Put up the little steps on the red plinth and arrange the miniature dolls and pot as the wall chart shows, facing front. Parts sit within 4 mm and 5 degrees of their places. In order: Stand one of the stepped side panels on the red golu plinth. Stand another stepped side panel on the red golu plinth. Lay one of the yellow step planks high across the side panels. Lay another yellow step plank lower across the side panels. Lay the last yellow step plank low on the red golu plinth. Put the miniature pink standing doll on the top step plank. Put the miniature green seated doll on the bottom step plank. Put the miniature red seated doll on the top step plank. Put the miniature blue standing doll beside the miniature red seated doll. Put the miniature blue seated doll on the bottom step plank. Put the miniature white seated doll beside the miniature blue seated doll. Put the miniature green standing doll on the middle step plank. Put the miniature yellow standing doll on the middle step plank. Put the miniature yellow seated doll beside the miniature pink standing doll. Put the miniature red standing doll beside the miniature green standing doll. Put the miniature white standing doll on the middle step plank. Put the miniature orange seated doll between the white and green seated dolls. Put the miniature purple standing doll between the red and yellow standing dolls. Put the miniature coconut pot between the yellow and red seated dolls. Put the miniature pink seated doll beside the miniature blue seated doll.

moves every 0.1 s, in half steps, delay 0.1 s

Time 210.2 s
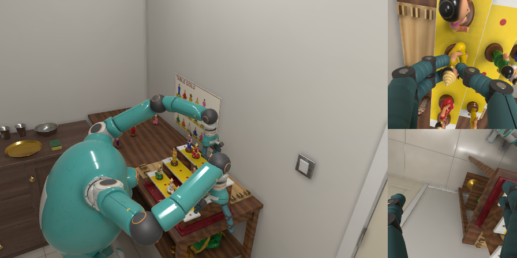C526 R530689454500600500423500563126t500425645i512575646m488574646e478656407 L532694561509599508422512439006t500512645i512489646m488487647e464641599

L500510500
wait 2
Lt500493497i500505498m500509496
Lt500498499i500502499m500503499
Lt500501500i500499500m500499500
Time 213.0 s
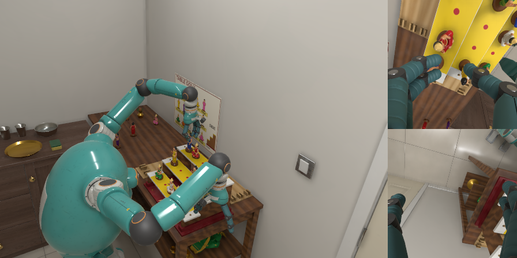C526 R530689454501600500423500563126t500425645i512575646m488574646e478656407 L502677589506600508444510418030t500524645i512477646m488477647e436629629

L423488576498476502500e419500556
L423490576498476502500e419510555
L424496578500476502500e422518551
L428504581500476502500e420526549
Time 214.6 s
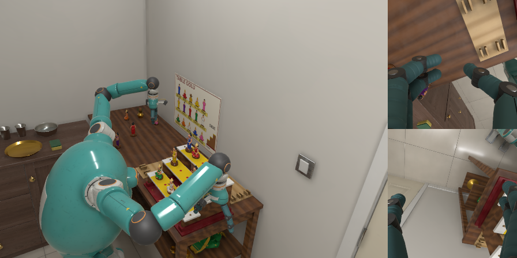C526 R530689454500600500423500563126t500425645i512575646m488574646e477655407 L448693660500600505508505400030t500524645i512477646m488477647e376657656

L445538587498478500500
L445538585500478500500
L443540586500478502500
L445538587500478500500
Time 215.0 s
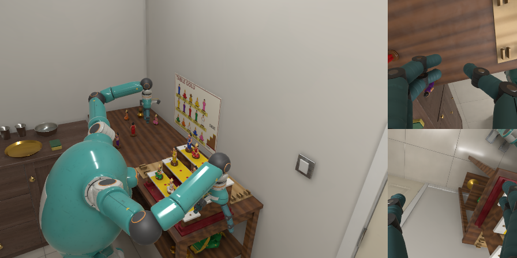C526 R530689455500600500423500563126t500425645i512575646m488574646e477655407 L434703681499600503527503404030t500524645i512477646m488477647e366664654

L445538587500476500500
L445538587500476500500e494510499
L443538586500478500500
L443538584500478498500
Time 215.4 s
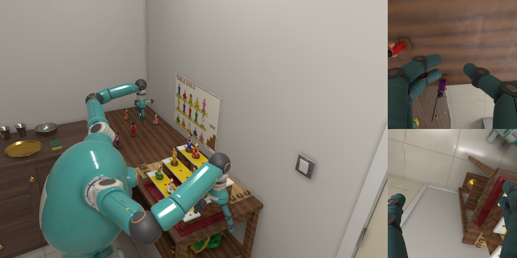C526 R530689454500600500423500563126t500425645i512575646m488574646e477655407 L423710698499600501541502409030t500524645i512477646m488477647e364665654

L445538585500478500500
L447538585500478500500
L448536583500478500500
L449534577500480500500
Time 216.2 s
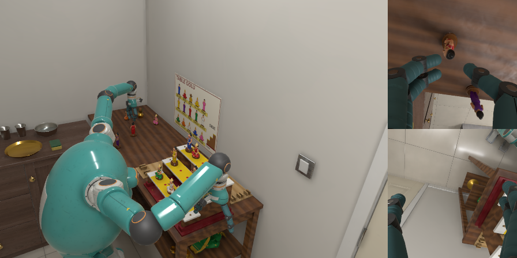C526 R530689455500600500423500563126t500425645i512575646m488574646e478656407 L403724729500600500565499424030t500524645i512477646m488477647e381661658

hold
L500500500
L500502500t500501500i500499500m500499500
L502510500500502500500
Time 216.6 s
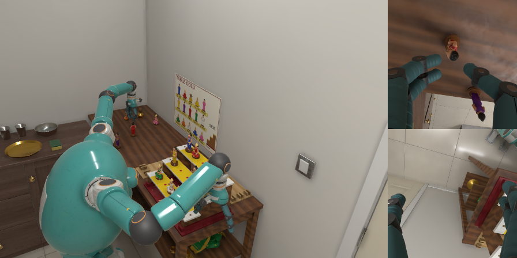C526 R530689454500600500423500563126t500425645i512575646m488574646e478656407 L403724730500600500565500424030t500524645i512477646m488477647e382661658

L502520500500504500500
L504532501500506500500
L504544501
L502550500500502500500e505514507
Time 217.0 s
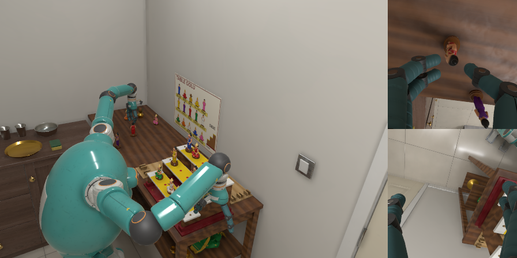C526 R530689454500600500423500563126t500425645i512575646m488574646e478656407 L403730730500600500563500422031t500525645i512476646m488476647e383662659

L500548502e503516505
L498540502
L500528500
hold
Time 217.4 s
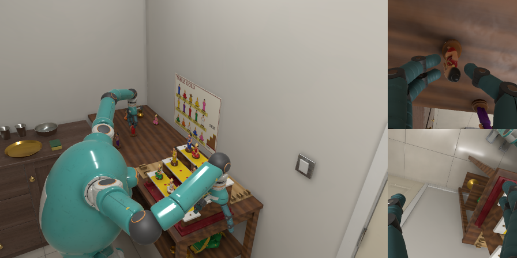C526 R530689455500600500423500563126t500425645i512575646m488574646e477655407 L403740731500600500563500422031t500525645i512476646m488476647e385665660

L500504500
hold
hold
Lt500497500i500504500m500505500
Lt500496500i500505500m500506500
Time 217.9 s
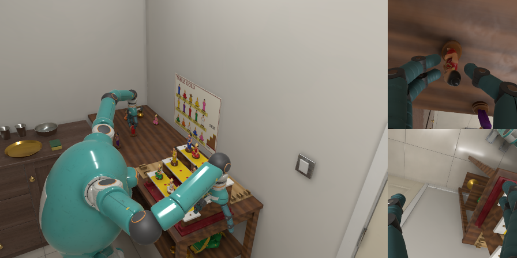C526 R530689455500600500423500563126t500425645i512575646m488574646e477655407 L403740731500600500563500422030t500524645i512477646m488477647e385665660

Lt500496500
Lt500496500i500505500m500506500
Lt500496500i500505500m500506500
Lt500496500i500505500m500506499
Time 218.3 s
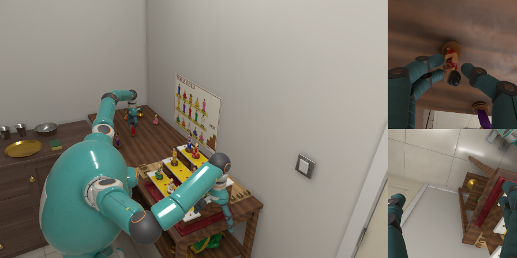C526 R530689454500600500423500563126t500425645i512575646m488574646e477655407 L403740731500600500563500422020t500520645i512482647m488483647e385665660

Lt500496500i500505500m500506499
Lt500496500i500505500m500506500
Lt500501500i500505500m500502500
Lt500498499i500502499
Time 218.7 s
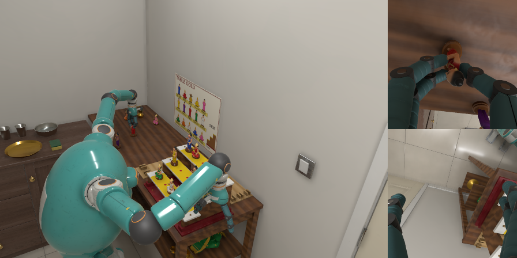C526 R530689454500600500423500563126t500425645i512575646m488574646e477655407 L403740731500600500563500422012t500517646i512487647m488488647e385665660

Lt500494498i500504498m500504498
Lt500489496i500505497m500506497
L500498498t500489496i500506497m500507497
L500484498t500489496i500507497m500508497
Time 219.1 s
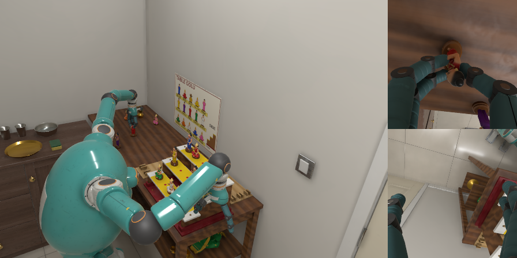C526 R530689455500600500423500563126t500425645i512575646m488574646e477655407 L403740730500600500563500422010t500516645i512488646m488489646e385665660

L500468498
L504450493500498500500
L508440479500494500500
L520450453500486500500
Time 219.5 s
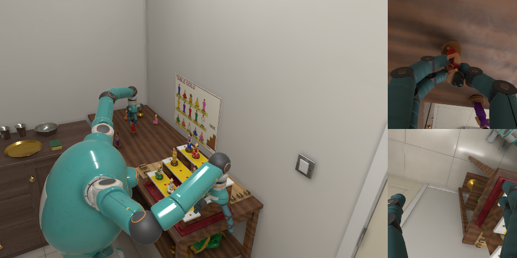C526 R530689455500600500423500563126t500425645i512575646m488574646e477655407 L404732729500600500564500423010t500515645i512488646m488489646e382663659

L531466429500480500500
L538472414500476500500
L542474407500474500500
L543476403498474500500e451504480
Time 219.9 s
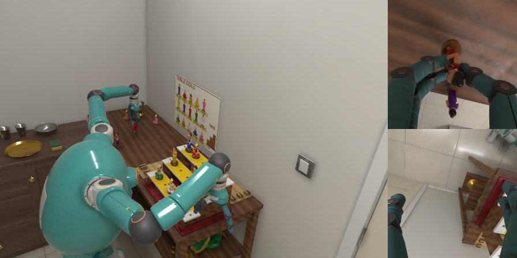C526 R530689454500600500423500563126t500425645i512575646m488574646e477655407 L411724713500600501575501433010t500515645i512488646m488489646e367660654

L543476403498474500500
L545476403498472500500
L543476403498472500500
L545476403498474500500
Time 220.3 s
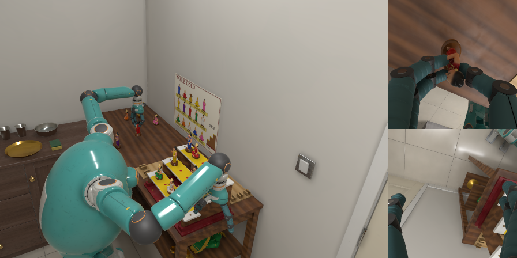C526 R530689455500600500423500563126t500425645i512575646m488574646e477655407 L420719692500600501586501450010t500515645i512488646m488489646e359660650

L543476405496474499500e496502497
L544476405496472499500e504504503
L545476403498472500500e511502506
L545474403498472500500
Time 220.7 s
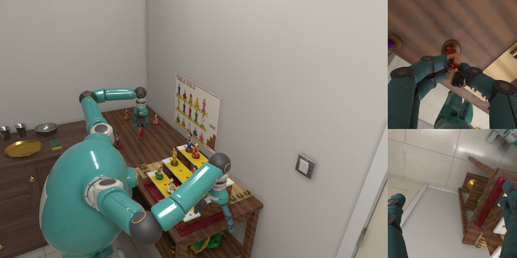C526 R530689455501600500423501563126t500425645i512575646m488574646e477655407 L430713669500600501595500470010t500515645i512488646m488489646e358660650

L543476405498472500500
L543476405498474500500
L543476405498474500500
L543476405498472500500
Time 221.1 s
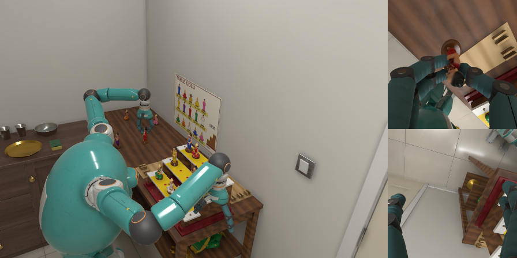C526 R530689454501600500423500563126t500425645i512575646m488574646e478655407 L439707648500600501599500489010t500515645i512488646m488489646e365658652

L544474405498472500500
L544474405498472500500
L543476405498472500500
L543476403498472500500i500507498m500509496
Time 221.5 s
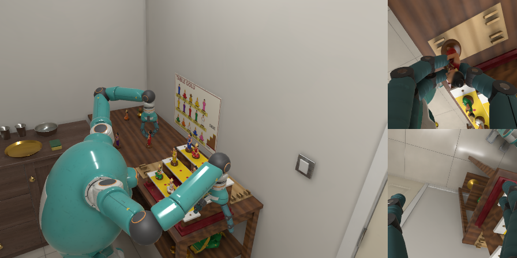C526 R530689454501600500423500563126t500425645i512575646m488574646e478655407 L448703629500600500600500508010t500515645i512488646m488489646e377656656

L543474403498472500500e596474502
L543474405498474500500e598466492
L543474405500474498500
L544476405498472500500
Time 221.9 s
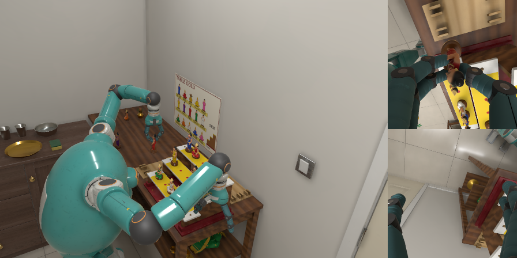C526 R530689454501600500423501563126t500425645i512575646m488574646e478655407 L457697608500600501596500527010t500515645i512488646m488489646e397651656

L544478405498472500500
L543474405498472500500e595462455
L543474403498472500500
L544476405498474500500
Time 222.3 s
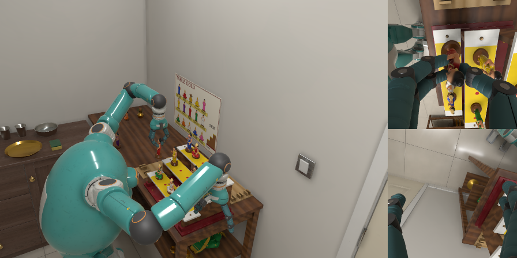C526 R530689455500600500423500563126t500425645i512575646m488574646e478655407 L466692588500600500589500546010t500515645i512488646m488489646e420643649

L546478407498474500500
L555484412500472500500
L566490418500472498500e572474421
L574498432498474498500e562486429
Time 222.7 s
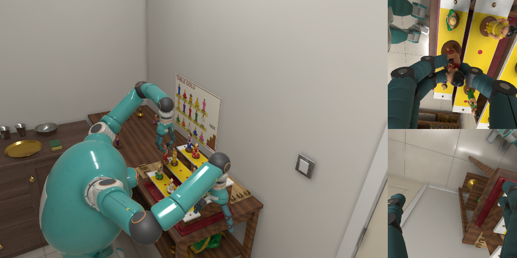C526 R530689455501600500423501563126t500425645i512575646m488574646e478655407 L479688565499600501576500565010t500515645i512488646m488489646e442635630

L575504446498478498500e552494437
L561506464498484500500
L539506480500490500500
L518504494
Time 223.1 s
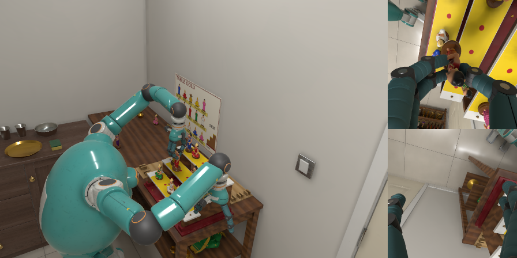C526 R530689454500600500423500563126t500425645i512575646m488574646e478655407 L492689556499600500567500575010t500515645i512488646m488489646e451634619

L504500499
L500498500498500498500
hold
hold
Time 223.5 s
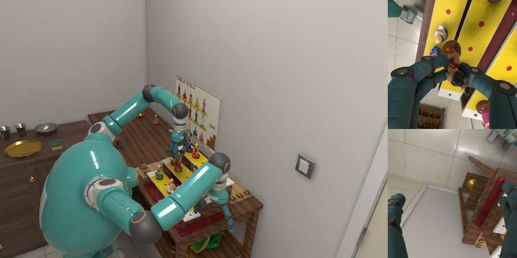C526 R530689455501600500423500563126t500425645i512575646m488574646e477655407 L493689556500600500566500575010t500515645i512488646m488489646e451635619

L507510506
L516520512502502498500
L528532520505504497500
L537542526505504495500
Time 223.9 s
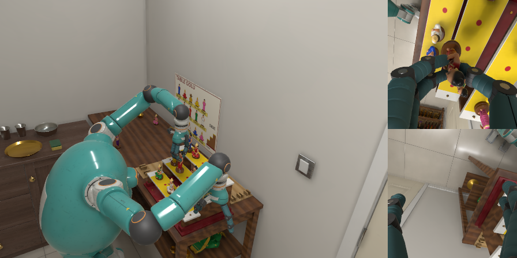C526 R530689454500600500423500563126t500425645i512575646m488574646e477655407 L495692558501600501567499574010t500515645i512488646m488489646e452636619

L537544526505502497500
L532540521505502497500
L520534512503502496500
L509530506
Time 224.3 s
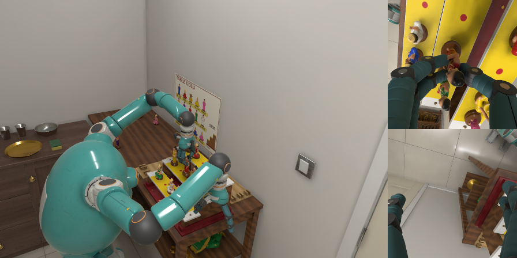C526 R530689454500600500423500563126t500425645i512575646m488574646e477655407 L503702563503600504568494573010t500515645i512488646m488489646e455641620

L504522503
L500516500
L500510500
hold
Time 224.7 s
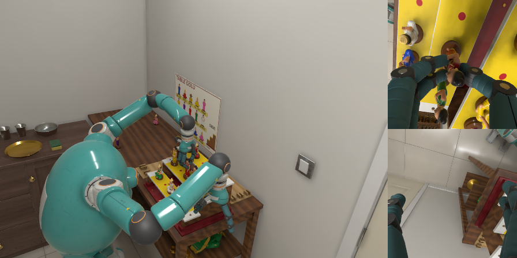C526 R530689454501600500423500563126t500425645i512575646m488574646e477655407 L503705563504600504568494573010t500515645i512488646m488489646e456643620

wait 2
Lt500495498i500503499m500504498
Lt500501500i500501500m500501500
Lt500502500i500498500m500499500
Lt500503500i500497500m500497500
Lt500503500i500496500m500496500
Lt500508500i500491500m500489500
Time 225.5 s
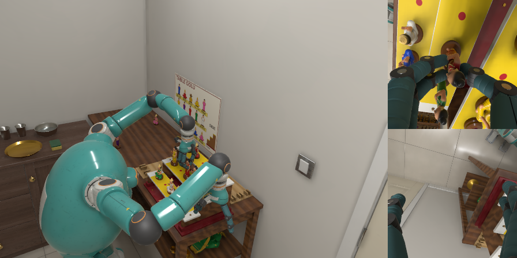C526 R530689454500600500423500563126t500425645i512575646m488574646e478655407 L503706563504600504568494573014t500518645i512486647m488487646e456643621

Lt500506500i500491500
hold
hold
hold
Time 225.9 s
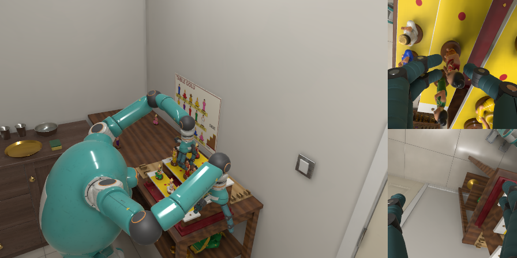C526 R530689454501600500423500563126t500425645i512575646m488574646e477655407 L503706563504600504568494573030t500524645i512478647m488478646e456643621

L500492500
L500478500
L500458500
L500438500
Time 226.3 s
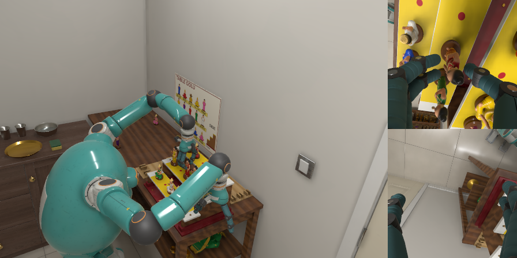C526 R530689454500600500423500563126t500425645i512575646m488574646e477655407 L503703563504600504569494573031t500525645i512476647m488477646e455641620

L494436507500506500500
L490452520500516500500
L481470541500528502500
L470482563500544502500
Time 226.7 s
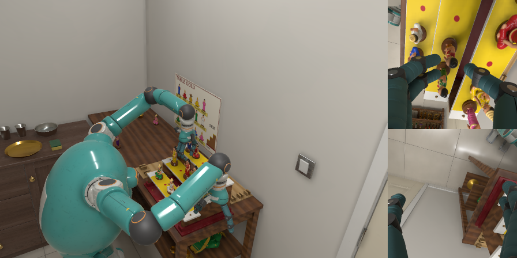C526 R530689454501600500423500563126t500425645i512575646m488574646e477655407 L502692565504600504572494569031t500525645i512476647m488477646e452638621

L465490579500556502500
L462492584500560502500
L460492584502562502500e442516561
L460492584502562502500e437514556
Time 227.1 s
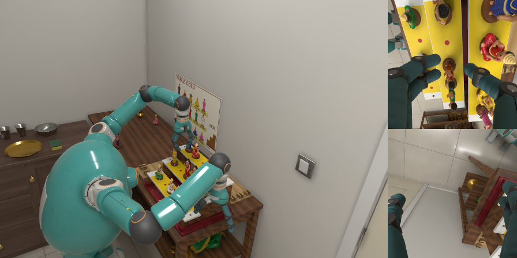C526 R530689455500600500423500563126t500425645i512575646m488574646e477655407 L495688581504600501593495537031t500525645i512476647m488477646e443641634

L460492584502562502500e436520554
L462494586501562504500e437518546
L462492586501562504500e439516538
L460490584502564502500
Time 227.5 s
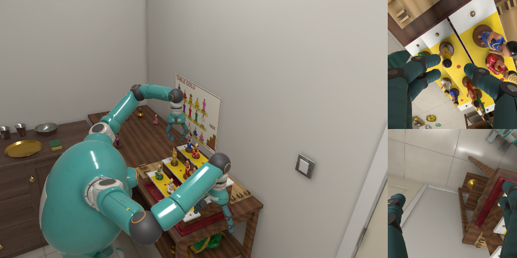C526 R530689454500600500423500563126t500425645i512575646m488574646e477655407 L487687599503600500600497491031t500525645i512476647m488477646e429645646

L465500587502562502500
L477504591502562502500
L493522593502556502500
L514542589502546502500
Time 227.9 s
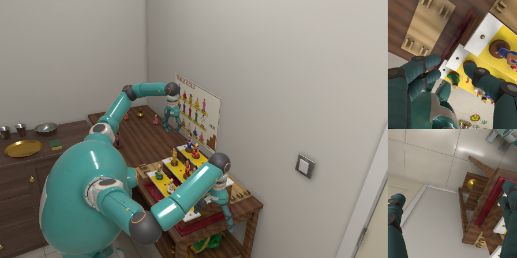C526 R530689454501600500423500563126t500425645i512575646m488574646e477655407 L480687621501600499582498443031t500525645i512476647m488477646e414651654

L532556580504534501500
L547562569502524500500
L552566562502518500500
L555568559502514500500
